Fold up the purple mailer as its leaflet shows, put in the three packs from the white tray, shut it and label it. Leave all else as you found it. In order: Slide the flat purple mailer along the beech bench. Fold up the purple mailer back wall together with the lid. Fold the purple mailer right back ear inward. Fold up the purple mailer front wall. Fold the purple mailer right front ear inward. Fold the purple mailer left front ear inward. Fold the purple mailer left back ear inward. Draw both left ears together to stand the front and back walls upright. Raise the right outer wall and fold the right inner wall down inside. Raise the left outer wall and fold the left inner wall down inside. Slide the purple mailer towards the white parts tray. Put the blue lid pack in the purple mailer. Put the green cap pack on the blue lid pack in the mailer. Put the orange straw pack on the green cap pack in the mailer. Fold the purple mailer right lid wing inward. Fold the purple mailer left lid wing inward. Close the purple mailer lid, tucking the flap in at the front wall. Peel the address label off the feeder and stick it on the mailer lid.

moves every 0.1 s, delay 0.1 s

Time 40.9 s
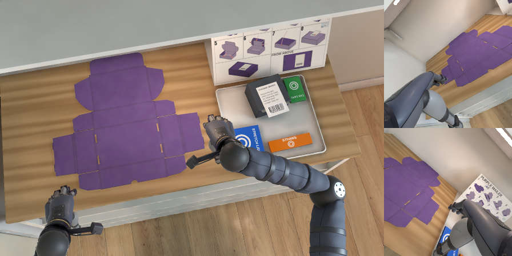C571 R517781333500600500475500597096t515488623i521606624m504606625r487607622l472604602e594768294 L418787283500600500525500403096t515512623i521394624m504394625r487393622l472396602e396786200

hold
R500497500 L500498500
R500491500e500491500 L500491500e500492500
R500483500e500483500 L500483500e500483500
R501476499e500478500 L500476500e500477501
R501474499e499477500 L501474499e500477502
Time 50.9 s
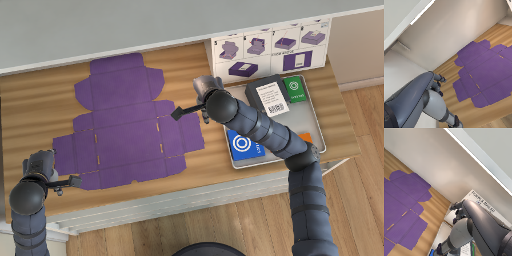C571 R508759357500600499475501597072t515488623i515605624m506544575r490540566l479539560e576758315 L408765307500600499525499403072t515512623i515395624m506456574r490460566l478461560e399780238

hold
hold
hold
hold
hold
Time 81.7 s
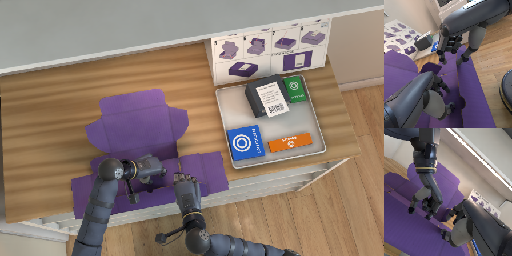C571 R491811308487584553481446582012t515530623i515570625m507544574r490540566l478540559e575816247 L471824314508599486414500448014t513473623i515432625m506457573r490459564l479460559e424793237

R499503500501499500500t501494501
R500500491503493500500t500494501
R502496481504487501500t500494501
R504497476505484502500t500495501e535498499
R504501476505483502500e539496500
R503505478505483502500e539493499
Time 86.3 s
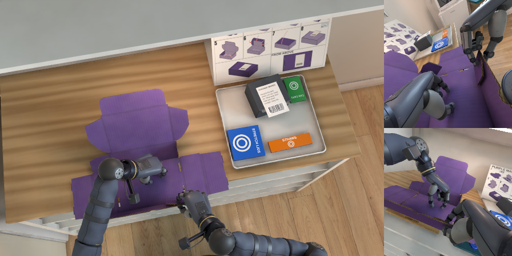C571 R492816293454588514482475595000t514537623i517555624m507544568r490540560l479540555e592812252 L471824314508599486414499448014t513474623i515432625m506457573r490459564l479460559e424793237

Rt504514495i502488495m500500497l500501498
Rt504516494i502486494m500500497r500501498l500501498
hold
Ri502486495m500501498r499501499l500501499
hold
Rt504514495i502488495r499501499l500501499
R501501502t502509497i501493497
R508501503501500500500t500502499i500499499r501500500l500499500
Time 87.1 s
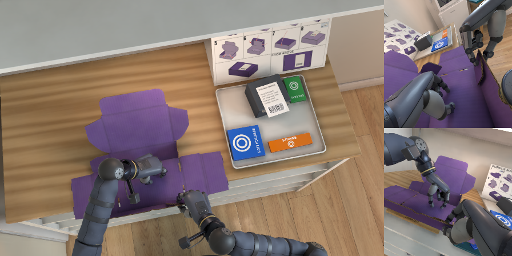C571 R492816293454588514482475595000t514537623i516554624m507545563r490542557l478542551e592812252 L471824314508599486414499448014t513474624i515432625m506457573r490459564l479460559e424793237

R516501504503500501500t500499500i500501500m500499501
R522500506504500501500t499498500i500502500
R523499508503499500500t499496500i500504500
R519496510502499498500t499494500i499508500m500500502r500499502l501500501e522489507
R512490513500497496500t500489501i499512501m500500504r500498503l501499503 L499508497
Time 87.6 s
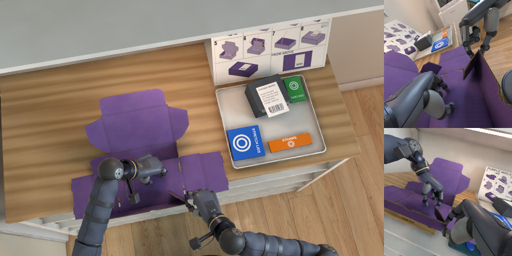C571 R500815295453587518481470594001t515534623i516556624m507544563r491542557l478541551e602810250 L471824314508599486414500448014t513473623i515432625m506457573r490459564l479460559e424793237

R502481518498494493500t500491501i499511501r499499506 L499498497
R494475522496491490500m499499507r499499504l500499506 L498488496499499498500
R487472522495489488500m499500506 L495478496501497498500t501503500i500499500m500500501r500500502l500500501
R483475518495488488500i500501500m499500506r500500502 L491476492501494498500
R482483513497486489500m500500502r500500502l500500502 L486478488502490498500e487503482
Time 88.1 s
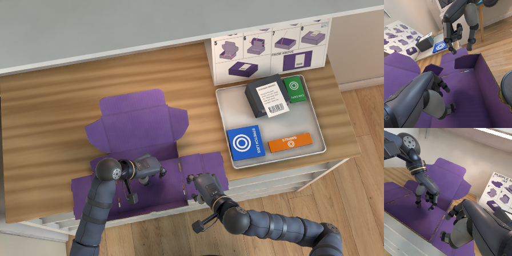C571 R500805304464593509466478591017t515524624i515570625m506543571r490540562l478539557e599801267 L470820313509599486415500447016t515475624i515431625m506457573r490459565l479460559e423792236

R481493509499484491500m500500502r500500502 L482481485503486497500
R480499505501483492500r500500502 L479482482503484497500
R480501503502483492500 L477483481503484497500
R480502503502484492500r500500502 L477483481503484497500
R480504504502484493500 L477484481503483497500
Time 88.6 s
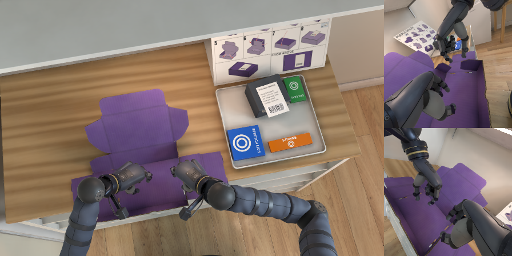C571 R491801308480598500438488578018t515524624i515570625m506543574r490540565l478539559e588792281 L461809305516599494431507428018t515477624i515430625m506457574r490459566l479460560e414794222

R480504503502483493500 L478484481503483497500
R481504503502483492500 L478485480503484496500
R479505503502483492500 L478488478504484496500
R477511501503484493500 L479494474505485495500e495501452
R475519499505485494500 L481501469507487493500e501504441
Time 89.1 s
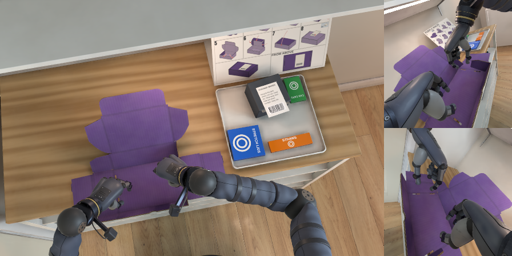C571 R481804310495600500416496554018t515524624i515570625m506543574r490540566l478539559e578785288 L449801295523597507457516411018t515477624i515430625m506457574r490459566l479460560e406793202

R474526498507486495500 L482507464508488492500e509505431
R475531497508487496500 L484512461509489491500e520506427
R479532497507489497500 L485515460509489490500e532507427
R486530498505493498500 L485519461510490491500e542507432
R493525499 L486523465511492491500e548506442
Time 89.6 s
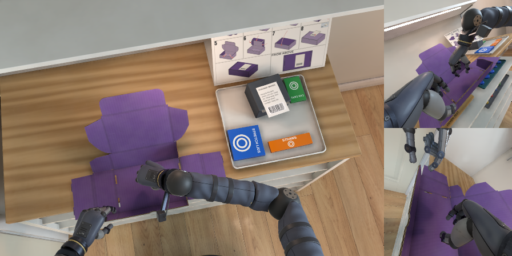C571 R468817309504599511405500532018t515524624i515570625m506544574r490540566l478539559e567785288 L440804277534590528482535408018t515477624i515430625m506457574r490459566l479460560e414796167

R498522499 L487528472512494491500e550507457
R500518500 L489528480510495493500e543507473
R501513500t501499501i500502501 L494517490506497497500e523505488
Rt501505500i500497500r500501499l501500500 Le506502497
Rt502510499i501492499m500500497r500500497l501500498
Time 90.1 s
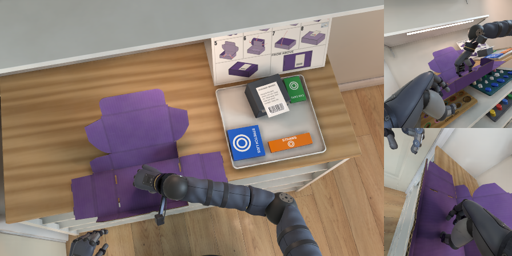C571 R466824309503599514404499529018t514523624i515569625m506543574r490540566l478539559e565787286 L435815264540578548497553415018t515477624i515430625m506457574r490459566l479460560e435799147

Rt503515497i502488497
Rt502512498i501491498m500500497r500500497l501500497
Rt503509499i501497500m500500497r500500497
Rt503498501i499511502m500500502r500500502l500500502 L499502503
Rr500500502l500500502
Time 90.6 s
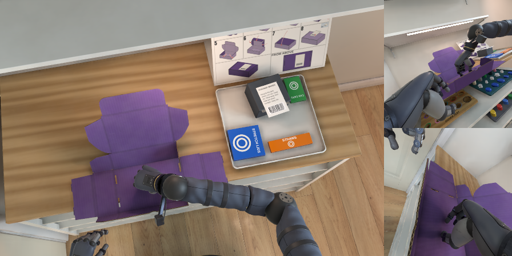C571 R466825309505599513404500529011t512525623i516560623m506543570r490540563l479540556e565787286 L435815264540578548497553415018t515477624i515430625m506457574r490459566l479460560e435799147

Rt504497501i498511502m500499503r500501503
Ri498510502m500500502l500500502
R502513502500500500500t505499501i498510502r500500501
Ri498510502 L499501502
Rt506499501i499511502 L497509507501500499500
R502513502i499511502 L494520513503500498500
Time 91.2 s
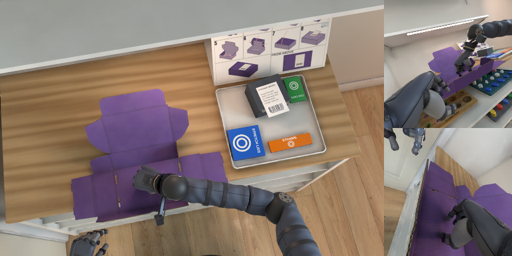C571 R465824309504599514404500529017t513523624i515567624m506543574r490540566l479539560e565787286 L435815264540578548497553415018t515477624i515430625m506457574r490459566l479460560e435799147

Ri498512502 L492527516505500498500
Rt506499502 L493527516505500498500
Rt506499501i498512501 L495516516501499498500
Rt507499501i499512501 L498502516497498499500
L498493518494496500500
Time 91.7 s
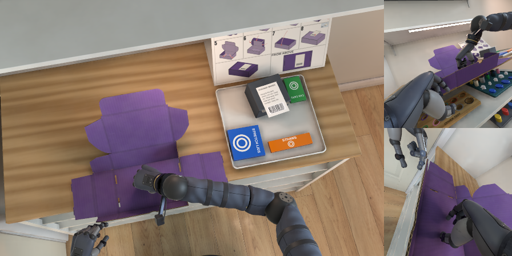C571 R465824309504599514404499529020t514523625i514572626m506543574r490540566l479539560e565787286 L432826272543573552499558419018t515477624i515430625m506457574r490459566l479460560e439806155

Ri500505501 L500490520491494500500
Ri500504501 L503487521490494500500
Ri500503500 L507486520490494500500i500498501
Ri500502500 L511487518490493499500
L514488515490493498500
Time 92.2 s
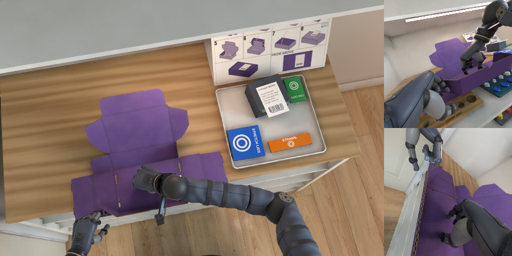C571 R465824309504599514404499529021t514523625i514574626m506543574r490540566l479539560e565787286 L434820281538581545507546411018t515477624i515431625m506457574r490459566l479460560e429804161

Rt507500500i500501500 L518490509491493498500
Ri501500500 L521491504491494498500i500498500
Ri500499500 L516495501494496499500
L506498501497498500500
Ri500498500
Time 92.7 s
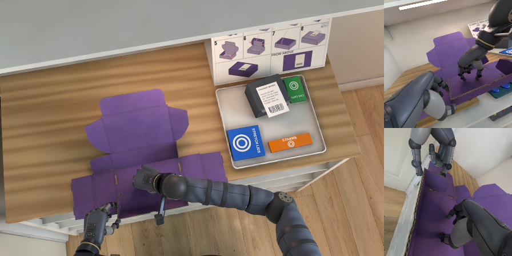C571 R465824309504599514404500529021t515522624i515574626m506543574r490540566l479539560e565787286 L443815284536586536518531407019t515477624i515429626m506457574r490459566l479460560e433809169

Ri500497500
Li499501500
Rt507502501i501496500
L502502502t501494500i500507500
Ri501495500 L508503502t500489500i501513500
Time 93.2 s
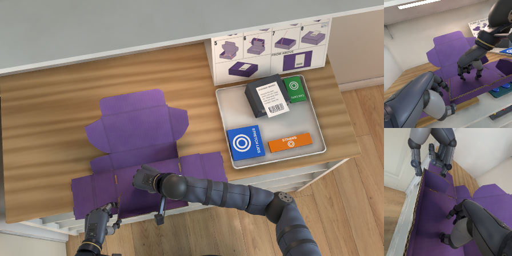C571 R465824309504599514404499528022t515522624i515573626m506543574r490540566l479539560e565787286 L443815284536586536519531407019t515477624i515429626m506457574r490459566l479460560e433810170

Rt507503500 L514503502
Ri501494499 L514502502t501499499i501504498r500500499
L512501503499500499500t502495498i501505497m500500497r500500497l500500498
Ri501494499 L509501503498500499500t502495498
Rt507503500i500496499 L507502503497500499500t501491498i501506499r500500497l501500497
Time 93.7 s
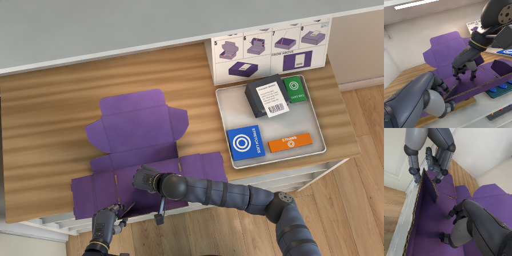C571 R465824309504599514404500529020t515522625i515571625m506543574r490540566l479539560e565787286 L449815284536586535519530407008t515471624i516438624m506457574r490459565l479460559e437811171

L505502503497500500500m500500497r500500497
Rt507503500 L503501503497501500500m500500497l501499498
Rt507503500i500499500 L501501503498500499500i500504499m500500497r500500497l500500498
Ri500502501 L499501503498500499500t502496499m500500497l500500498
Lt502495499m500500497r499500497l500500498
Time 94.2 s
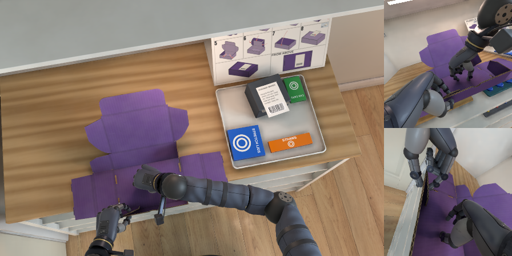C571 R466824309505599514404501529017t515523624i515567625m506543574r490540566l479539560e565787286 L451816285537588531519526405000t515465623i516443624m506457568r491459561l479460556e437812173

Ri500503501 Lm500500497l500500498
Ri499504501 Lm500500497r500499497l500499498
Li500503500r500499498l500499498
Ri499505501 Lm500499498
Lt502495499r500499499l500499499
Ri499506501 Lt502494499i501504499l500499499
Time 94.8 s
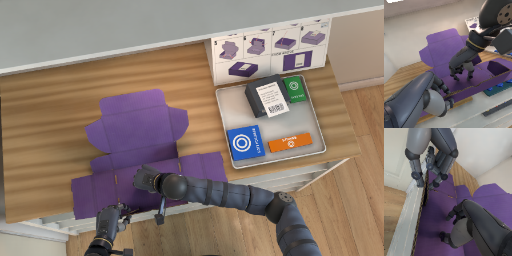C571 R466824309504599514404500529017t515524624i515567625m506543574r490540566l479539560e565787286 L451816285537588530519525405000t515464623i516444624m506456563r490459557l478459552e436812174

Ri499507501 Lr500499499
L496501501t501496499i500503499
Ri499508501 L489501500501500500500t500500499i500501500r500501500l500501500
Rt507502500 L482501499502500500500t499502500i499499500r500501501
Ri499508501 L476501498502500500500t499503500i500497500
L474501501502500500500t499504500i499496500
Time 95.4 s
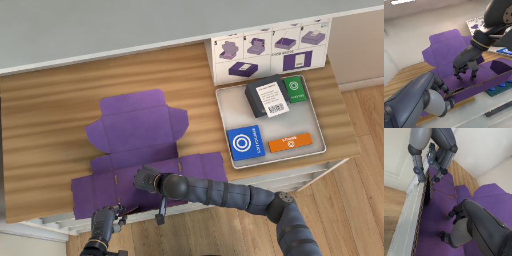C571 R466824309504599514404500528017t515524624i515568625m506543574r490540566l479539560e565787286 L446815284537587532519527406001t516466623i516443625m506456563r490459557l478459551e434811172

Rt507501500i499508501 L471501506500500498500t499506500i499492500m500500502r500500501l501500501e486494503
Ri499509501 L470502515498501495500t499510500i499490500r500502503l501501503
L468503527494502492500t500508501i500491501m500501507r500501506
Ri499509501 L466504538491503490500t500505501m500501504r500501504l500501506
Rt507500501i499510501 L465504545488503488500m500502505r500500503
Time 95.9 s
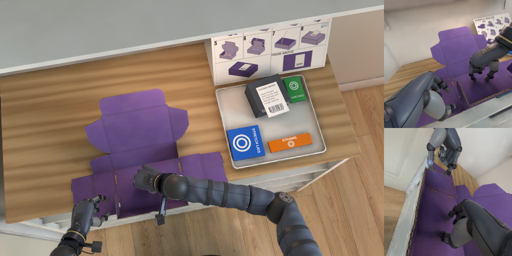C571 R466824309504599514404500528017t515524624i515569625m506543574r490540566l479539560e565787286 L432816291545585528519521404017t515476624i515432625m506456567r491460561l479460554e425807178

L465504548487503486500m500501504r500500502l500501504
L466505549488503486500i499499500r500500502l500500502
L469507548489503487500r500500502
Rt506500500 L475508546490502489500m500499502r500500502
Ri499504500 L481509544491502490500
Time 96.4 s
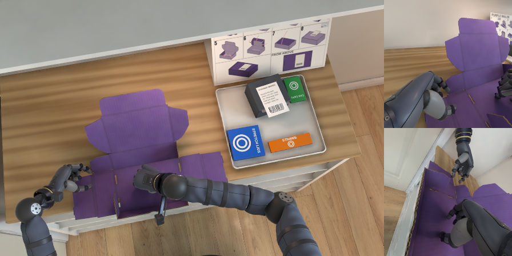C571 R466824309504599514404500529020t515523624i515573626m506543574r490540566l479539560e565787286 L416817315566575506514496401018t515477624i515429626m506458572r491460564l478461559e413798212

L488509538493501492500
Ri500503501 L494508532494501494500m500499501
L497509529495500495500
Ri500502501 L506508527496500496500
Ri500502501 L521508526497500497500
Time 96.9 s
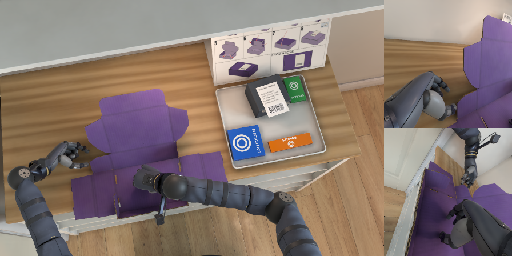C571 R465824309504599514404499528020t515523624i515573626m506543574r490540566l479539560e565787286 L412820332576565497510483402019t515477624i515429626m506456574r491460565l478460559e416782240

Rt507502501i500501501 L526505518497500497500
L516500504497499496500
Ri500501500 L506496491496497494500
Ri500500499 L502494485495495491500
L504493484493494489500
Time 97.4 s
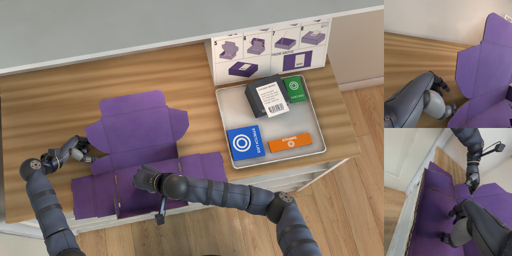C571 R465824309504599514404499529020t515523625i515573626m506543574r490540566l479539560e565787286 L422819335581558494510476403018t515476624i515429626m506456574r491460565l478460559e420781245

Ri500499500 L509493485493494489500
L513494488493493489500
Rt506502500i500498500 L516497491493493488500t501501501
L517499496494493488500t502502501
Ri500498500 L520504502494493489500t503503501
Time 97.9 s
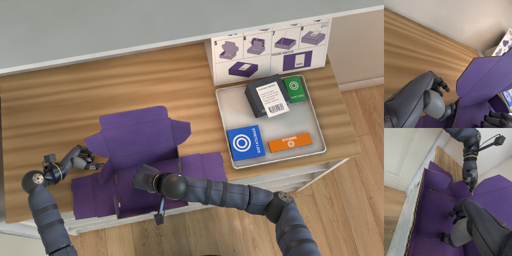C571 R465824309504599514404500529020t515522625i515572626m506543574r490540566l479539560e565787286 L428815328591540499516462409017t513475624i515429626m506456574r491460565l478460559e420791234

Ri501498500 L517505505495494491500
Ri501497500 L509504504t503503500
Rt506503500 Lt502502500
Lt502501500
Ri501496500 Lt501500500
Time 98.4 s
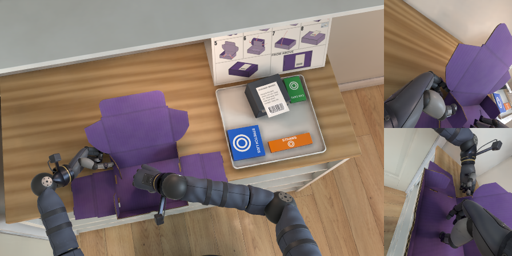C571 R465824309504599514404500529020t515522625i515572626m506543574r490540566l479539560e565787286 L433816329595531503518456412020t516478625i515429626m506456574r491460565l478460559e423796232

Rt506504499i501496499
Ri501495499 Lt500499500
L499502502
L499503501
Rt506505500i501494500 Lt499499500
hold
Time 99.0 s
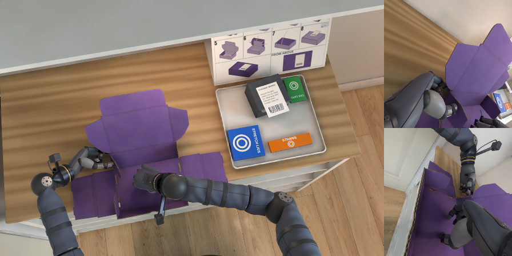C571 R465824309504599514404499529021t515522624i515572625m506543574r490540566l479539560e565787286 L433816329595531503518456412020t516478625i515429626m506456574r491460565l478460559e423795232

hold
Rt506506500i501494499 L506503504t499496500i500505500
L512504505t499488500i501512500
Ri501493499 L514503504502500500500t500495499i501505499r500499500
Rt506506500 L512502503504499500500t500494498i501506498m500500498r500499499l501500499
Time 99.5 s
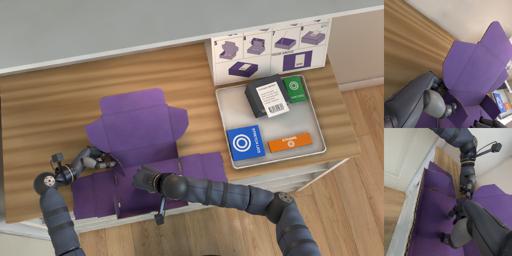C571 R465824309504599514404499529019t515523624i515569625m506543574r490540566l479539560e565787286 L436816330595531503518456412014t515474625i515433626m506456574r491460565l478460559e424796233

Ri500497500 L510502501506499501500i501504497m500500497r500499498l501500498
Ri500498500 L508501500507500501500t501491498i501510498r500500497
L506501498508500501500t501491499i501510498m500500497l500500498
Ri500500499 L507501498509500502500t501491498i501509498m500500497r499500497l500500498
L506500496509501502500t501493498i501509497l500500498
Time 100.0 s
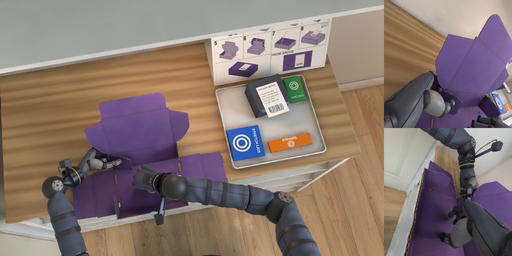C571 R465824309504599514404500529018t515523625i515567625m506543574r490540566l479539560e565787286 L440816329594532508519467408002t515465623i516441624m507456569r491460563l479460557e427801229

Ri500501500 L505500496509501501500t501493498i501508498m500500499r500499498l500499498
Ri500503501 L504501498t501493498i501508498r500499498l500499498
Lt501491497i501509497m500500499r500499498l500499498
Ri500503501 Lt502489496i502511496r500499498
Rt507506499i499504501 Lt502488496i502512496m500499499r500499498l500500498
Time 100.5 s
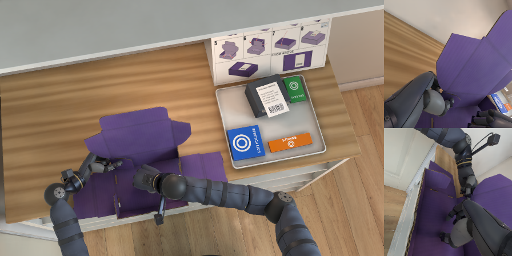C571 R465824309505599514404501529017t515523625i516567625m506543574r490540566l479539560e565787286 L441816327593534512520478404000t515462622i516444624m507456566r490459560l478459554e429804225

Ri499505501 Lt502487496m500499499
Lt502486495i502514495m500499499r500499498l500499499
Ri499506501 Lt502484495i503516494m500500498l500499499
hold
Ri499507501 L502502502t502489496i502512495
L498503502497501499500t500496498i500504498m500500501
Rt507505500i499508501 L492503503494501499500t500501500i499499500l500500501
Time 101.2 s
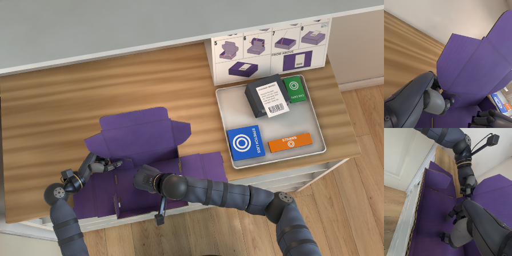C571 R466824309504599514404500528017t515524624i515568625m506543574r490540566l479539560e565787286 L441816327594533511520478405000t516462623i517445624m507455563r490457557l478458551e429804225

L486503502493500499500t500502500i500498500
Rt507504500i498508501 L481502501493499499500t500503500i500497500
Rt507503500 L479501500493500498500t500504500i500496500
R500513500 L479500500493500498500t499514500i499486500m500502503r500502504l500500501
Rt507503500 L481498497494499498500t499525501i499475500m500501503r500501504l501503503
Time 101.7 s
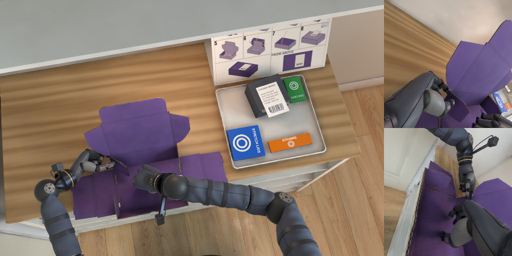C571 R466824309504599514404500529017t515525624i515570625m506543574r490540566l479539560e565787286 L434816327595532507518466408004t516467623i516439625m507455564r490457557l478458552e425799228

L484495492497499497500t499529501i499470500m500502505l501501503
Rt507502500 L491489485502499495500t500525501i500476500m499500506r500501506
Ri500506501 L497484479506498495500i500488500m499500506l501502503
L504481478508498495500l501502503
R501514500 L510480483508498495500
